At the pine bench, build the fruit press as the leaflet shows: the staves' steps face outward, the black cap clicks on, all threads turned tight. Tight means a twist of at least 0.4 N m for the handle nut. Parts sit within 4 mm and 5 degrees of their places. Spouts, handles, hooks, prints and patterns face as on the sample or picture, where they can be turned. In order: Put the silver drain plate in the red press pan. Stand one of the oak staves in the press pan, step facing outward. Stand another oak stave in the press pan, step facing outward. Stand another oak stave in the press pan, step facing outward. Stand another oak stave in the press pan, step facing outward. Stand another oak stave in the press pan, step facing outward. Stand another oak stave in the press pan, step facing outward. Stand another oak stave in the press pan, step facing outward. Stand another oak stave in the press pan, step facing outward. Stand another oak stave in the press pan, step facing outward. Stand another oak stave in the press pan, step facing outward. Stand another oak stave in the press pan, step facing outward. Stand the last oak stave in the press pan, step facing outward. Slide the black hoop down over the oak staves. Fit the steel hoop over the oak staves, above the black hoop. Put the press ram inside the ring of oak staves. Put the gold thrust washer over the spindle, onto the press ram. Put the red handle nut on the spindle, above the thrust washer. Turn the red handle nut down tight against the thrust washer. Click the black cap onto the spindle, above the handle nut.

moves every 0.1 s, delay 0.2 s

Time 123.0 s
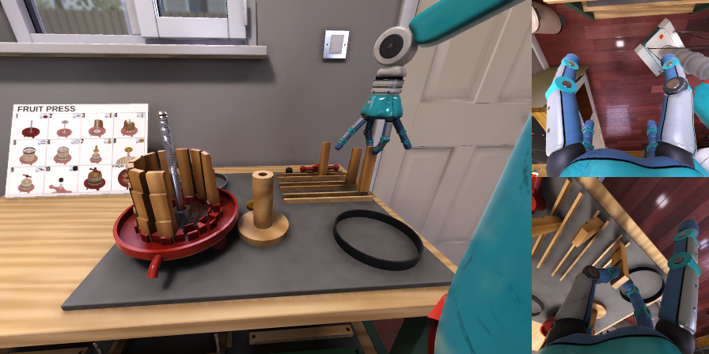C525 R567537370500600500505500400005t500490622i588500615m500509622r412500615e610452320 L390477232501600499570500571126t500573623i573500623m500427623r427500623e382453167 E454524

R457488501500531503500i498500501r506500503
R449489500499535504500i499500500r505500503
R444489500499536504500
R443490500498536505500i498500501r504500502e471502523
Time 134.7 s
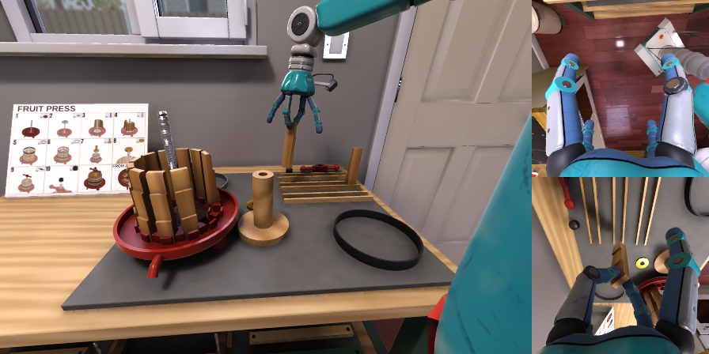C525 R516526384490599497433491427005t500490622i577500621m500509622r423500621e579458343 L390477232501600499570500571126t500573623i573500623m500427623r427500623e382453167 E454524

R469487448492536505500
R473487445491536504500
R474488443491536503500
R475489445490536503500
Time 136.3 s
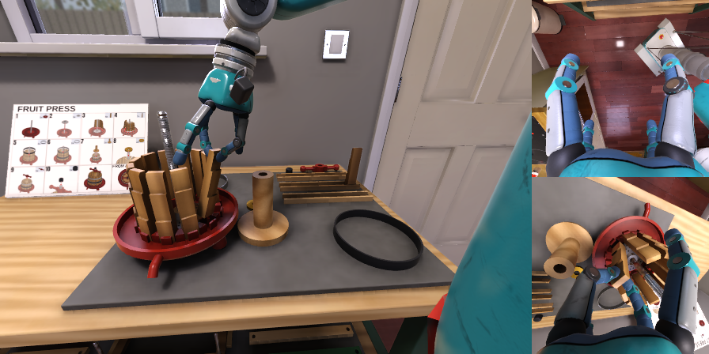C525 R479529330472596494413478544005t500490622i576500621m500509622r424500622e563455345 L390477232501600500570500571126t500573623i573500623m500427623r427500623e382453167 E454524

R501504499
R501501500
R503500500
R504499501
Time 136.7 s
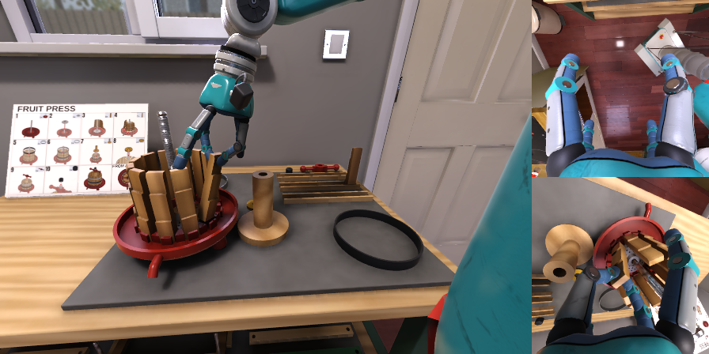C525 R480531330472596493414478545005t500490622i576500621m500509622r424500622e562456345 L390477232501600499570500571126t500573623i573500623m500427623r427500623e382453167 E454524

R503499500500500499500
R501499499500500498500
R496499498501500495500
R492499498502500492500
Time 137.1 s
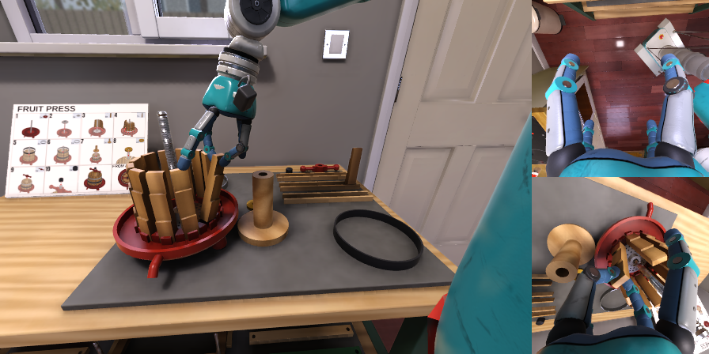C525 R481531330473596493414479545005t500490622i576500621m500509622r424500622e563456345 L390477232501600499570500571126t500573623i573500623m500427623r427500623e382453167 E454524

R489499497503500490500
R487500496503500489500
R486500495502500489500
R487501495502500489500
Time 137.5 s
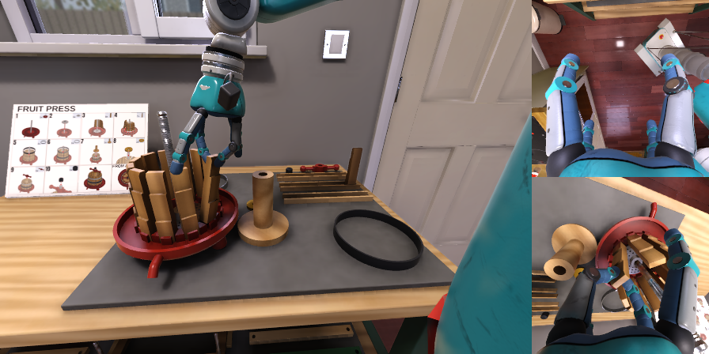C525 R478531330483598496412487545005t500490622i576500621m500509622r424500622e554455346 L390477232501600499570500571126t500573623i573500623m500427623r427500623e382453167 E454524

R490502496502500492500
R494503497502500495500
R498503499
R499503500
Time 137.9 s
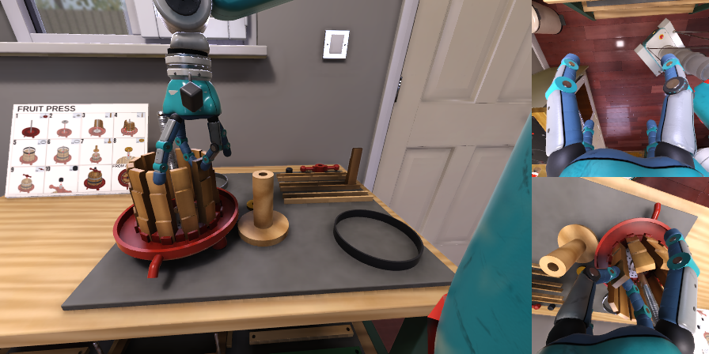C525 R473533328498600499411499545005t500490622i576500621m500509622r424500622e541455345 L390477232501600499570500571126t500573623i573500623m500427623r427500623e383453167 E454524

R500502499
hold
hold
hold
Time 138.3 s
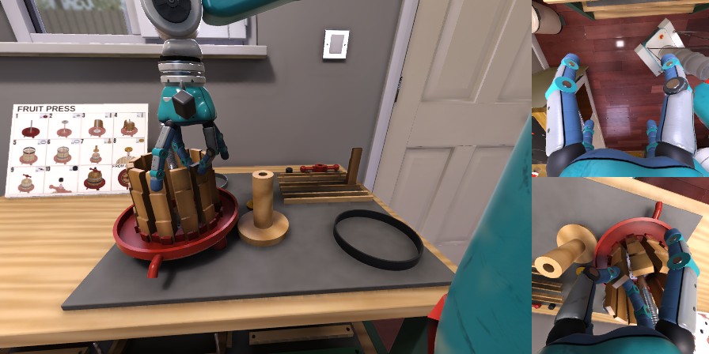C525 R472535328500600500411500545005t500490622i576500621m500509622r424500622e538456344 L390477232501600499570500571126t500573623i573500623m500427623r427500623e382453167 E454524

Rt500511494m500484491
Rt500501500m500499500
Rt500498500m500501500
Rt500497500m500502500
Rt500496499m500503499
Rt500495500i506500497m500506500r494500497
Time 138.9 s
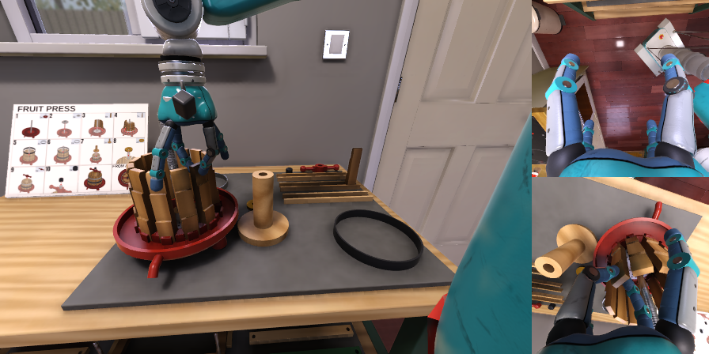C525 R472534328500600500411500545009t500488623i576500621m500511623r424500622e538456344 L390477232501600499570500571126t500573623i573500623m500427623r427500623e382453167 E454524

Rt500495500i511500494m500506500r488500494
Rt500497500i515500491r488500493
Rt500499500r489500493
Ri508500494r492500494
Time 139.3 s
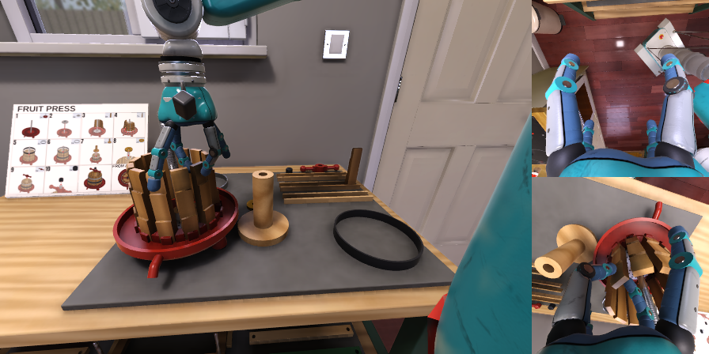C525 R472535328500600500411500545020t500483623i582500618m500516623r417500618e538456344 L390477232501600499570500571126t500573623i573500623m500427623r427500623e382453167 E454524

R502491499t500500501i506500496r491500493
R504479498
R507470497i504500497e510483497
R512468498e514482497
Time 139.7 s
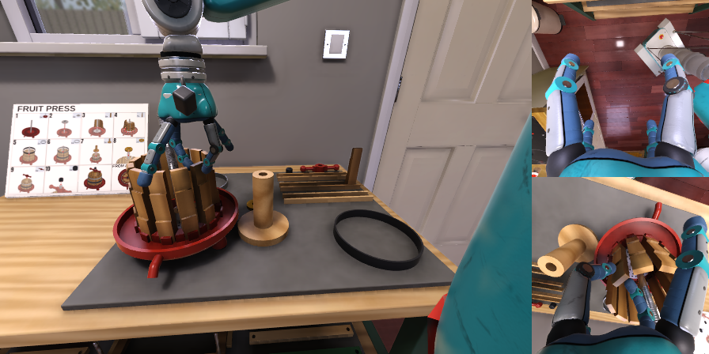C525 R472532328500600500411500545022t500482623i594500611m500518623r407500611e539455344 L390477232501600499570500571126t500573623i573500623m500427623r427500623e382453167 E454524

R518475506499494500500e522490500
R523488519499485500500e527497502
R530500532500476500500i502500498
R536505541500469500500
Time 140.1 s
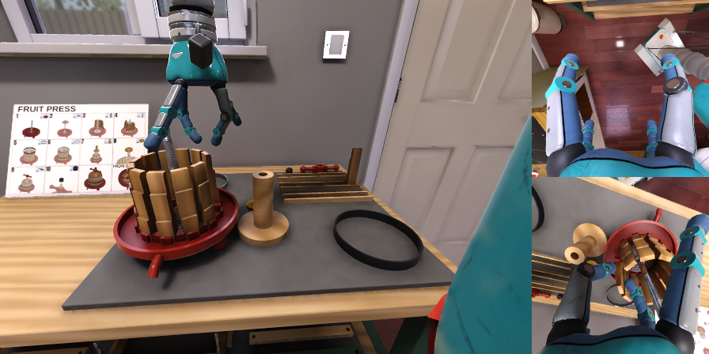C525 R478521330500600499408500539022t500482623i595500610m500518623r404500609e546449344 L390477232501600500570500571126t500573623i573500623m500427623r427500623e382453167 E454524

R541507546500466500500
R543508548500464500500
R544508548501464500500
R545509546501464500500e533505494
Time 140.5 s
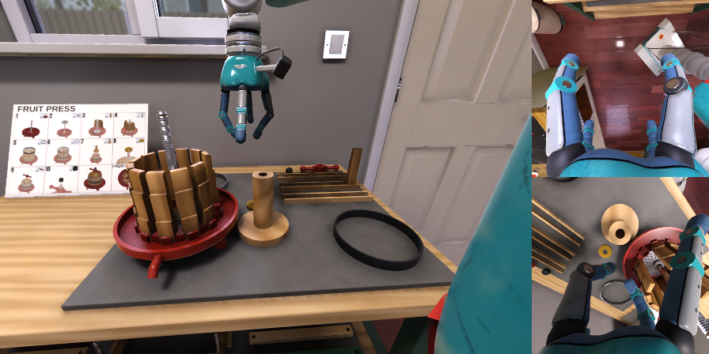C525 R494524348500600499400500493022t500482623i595500610m500518623r404500609e562452345 L390477232501600499570500571126t500573623i573500623m500427623r427500623e382453167 E454524

R548509542500464501500e531502492
R552508537500464501500
R556508531501464500500
R559508525501464500500
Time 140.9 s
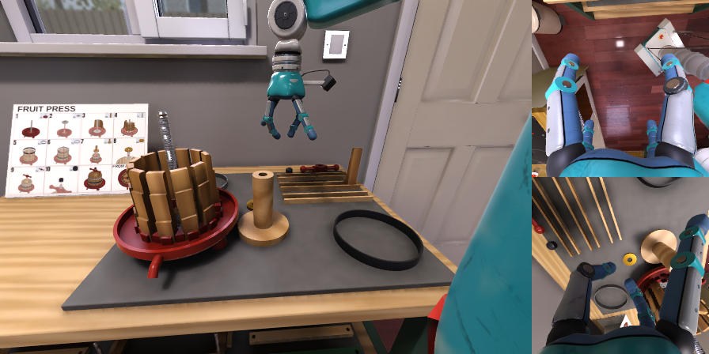C525 R515528368500600499418499443022t500482623i595500610m500518623r404500609e578455342 L390477232501600500570500571126t500573623i573500623m500427623r427500623e382453167 E454524

R561508523501464500500
R562509521501464501500
R561509520500464501500
R559508520501465500500
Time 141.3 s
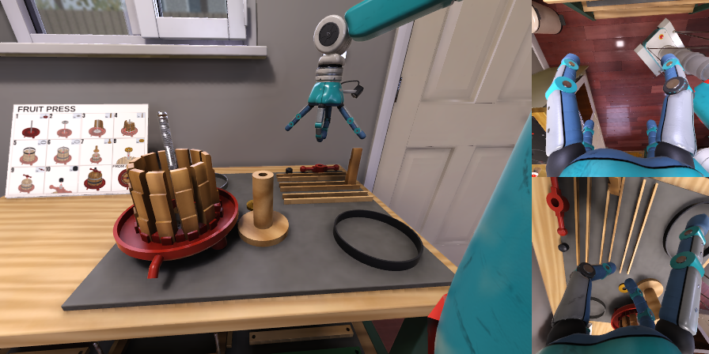C525 R541533380500600500459500409022t500482623i595500610m500518623r404500609e592456336 L390477232501600500570500571126t500573623i573500623m500427623r427500623e382453167 E454524

R549509516501471500500
R534511511501480500500
R519515507501488500500
R507519503
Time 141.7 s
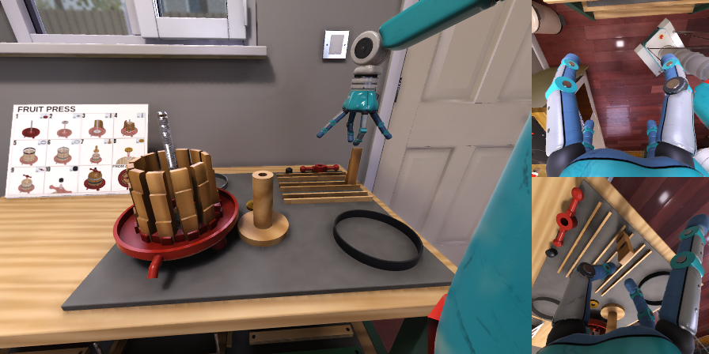C525 R564537387500600500503500400022t500482623i595500610m500518623r404500609e600456331 L390477232501600500570500571126t500573623i573500623m500427623r427500623e382453167 E454524

R502516500
hold
R500500499
hold
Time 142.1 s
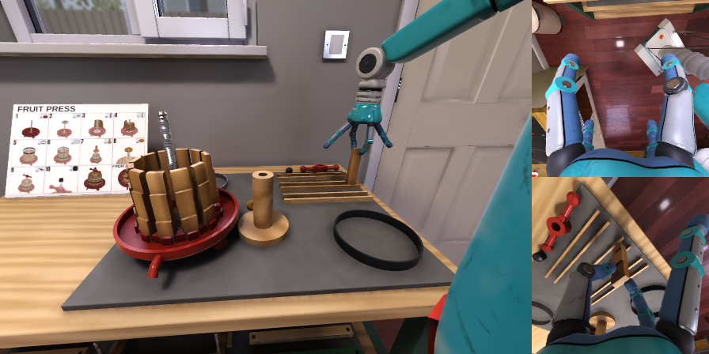C525 R567544388500600500511500401022t500482623i595500610m500518623r404500609e600458331 L390477232501600499570500571126t500573623i573500623m500427623r427500623e382453167 E454524

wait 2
Rt500505500m500496500
Rt500506500m500495500
hold
Rt500506500m500495500
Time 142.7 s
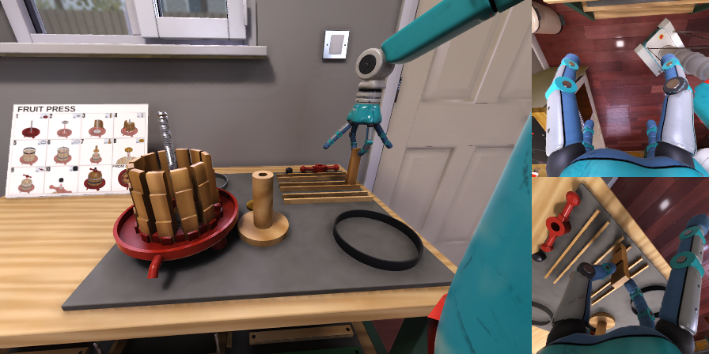C525 R567544388500600500511500401021t500483623i595500610m500517623r404500609e600458332 L390477232501600499570500571126t500573623i573500623m500427623r427500623e382453167 E454524

Rt500506500m500495500
Rt500506500m500495500
Rt500505497i501500499m500492496
Rt500512491i499500501m500480487r503500503
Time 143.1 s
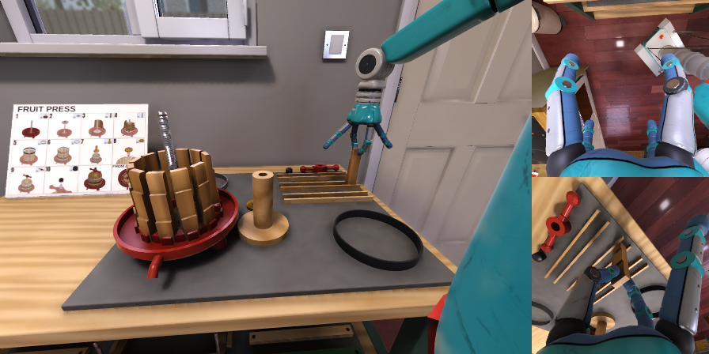C525 R567544388500600500511500401009t500490624i595500610m500513624r404500609e600458332 L390477232501600499570500571126t500573623i573500623m500427623r427500623e382453167 E454524

Rt500519485i496500503m500470477r505500504
Rt500521484i494500504m500470476
R500497500t500521485i494500505m500471477r505500504
R500486500i495500504r505500504
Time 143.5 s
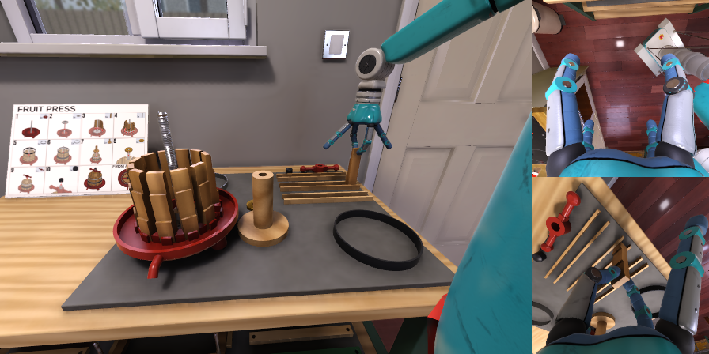C525 R567544388500600500511500401006t500491623i593500611m500511623r406500611e600458332 L390477232501600499570500571126t500573623i573500623m500427623r427500623e382453167 E454524

R499475499i494500504r505500504
R490472496499504500500i495500503r506500504
R476475494498509501500
R460483493497518502500t500520486i496500502
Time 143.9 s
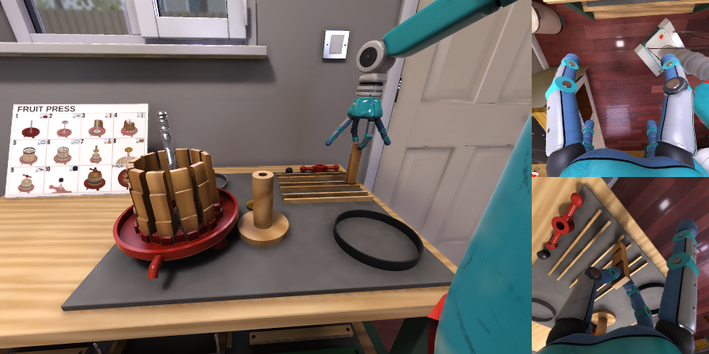C525 R567539388500600500511500401005t500492622i587500616m500511623r412500615e601457330 L390477232501600499570500571126t500573623i573500623m500427623r427500623e382453167 E454524

R449489491495527503500i495500502r503500502e481500513
R443492489495529503500i495500503r504500502
R441493488495528502500i495500502
R442494486494528502500
